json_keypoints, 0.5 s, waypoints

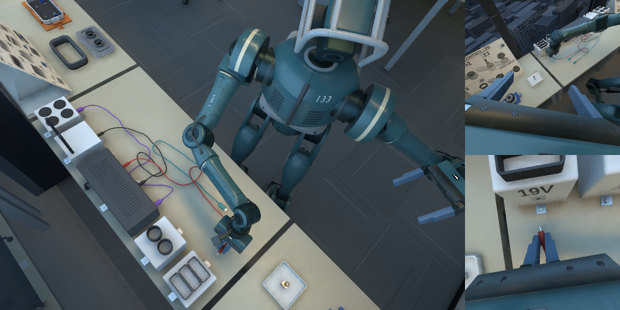R 564 -2 48, 36 -9 -93, -23 -97 0, 11. L 306 359 403, 57 -60 -56, -82 -45 -35, 110. Base. Camera 760 -4 1038, -46 -11 -88, -45 88 12
{"right": {"points": [521.0, 9.0, 159.8, 567.4, 13.6, 48.1, 560.1, -16.7, 48.2]}, "left": {"points": [237.6, 430.5, 470.4, 253.3, 329.3, 380.2, 359.6, 388.3, 426.3]}, "base": [0.0, 0.0, 0.000]}

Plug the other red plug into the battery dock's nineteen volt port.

{"right": {"points": [540.9, 6.2, 158.8, 587.2, 4.5, 47.1, 577.5, -22.6, 47.2]}, "left": {"points": [237.3, 430.5, 470.0, 253.1, 329.3, 379.8, 359.4, 388.3, 426.0]}, "base": [0.3, -0.2, 0.001]}
